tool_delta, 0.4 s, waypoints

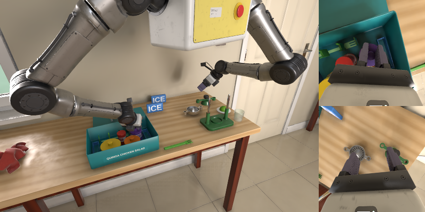R 259 407 1024, -54 77 35, 55 0 83, 70. L -147 488 729, 8 79 61, 99 0 -13, 20. Base. Camera 568, -2 46 89, 100 5 0

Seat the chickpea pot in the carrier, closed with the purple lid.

R500500500 L498500502500500500510 B500500500
